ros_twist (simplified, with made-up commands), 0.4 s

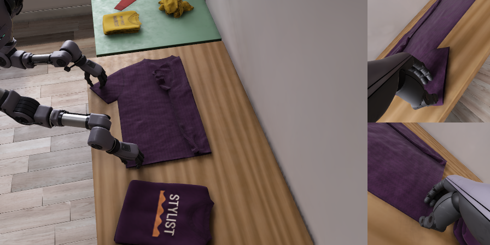R 673 -127 22, 0 0 -100, 88 47 0, 32, tips 15 23 125, 23 70 125, 5 70 125, -13 71 122, -33 71 109. L 334 261 23, 0 0 -100, -100 -10 0, 32, tips 15 -24 125, 23 -70 125, 5 -71 125, -13 -71 121, -33 -71 109. Base. Camera 1162 -993 1370, -19 63 -75, 96 28 0

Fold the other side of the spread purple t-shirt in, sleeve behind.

right_twist: {linear: {x: -0.001, y: 0.000, z: -0.005}, angular: {x: 0.00, y: 0.00, z: 0.00}}
right_gripper: {position: 0.032}
right_thumb: {thumb_x: 0.000, thumb_y: 0.000, thumb_z: 0.000}
right_index: {index_x: 0.000, index_y: 0.000, index_z: 0.000}
right_middle: {middle_x: 0.000, middle_y: 0.000, middle_z: 0.000}
right_ring: {ring_x: 0.000, ring_y: 0.000, ring_z: 0.000}
right_little: {little_x: 0.000, little_y: 0.000, little_z: 0.000}
left_twist: {linear: {x: -0.001, y: -0.001, z: -0.006}, angular: {x: 0.00, y: 0.00, z: 0.00}}
left_gripper: {position: 0.032}
left_thumb: {thumb_x: 0.000, thumb_y: 0.000, thumb_z: 0.000}
left_index: {index_x: 0.000, index_y: 0.000, index_z: 0.000}
left_middle: {middle_x: 0.000, middle_y: 0.000, middle_z: 0.000}
left_ring: {ring_x: 0.000, ring_y: 0.000, ring_z: 0.000}
left_little: {little_x: 0.000, little_y: 0.000, little_z: 0.000}
cmd_vel: {linear: {x: 0.000, y: 0.000}, angular: {z: 0.000}}
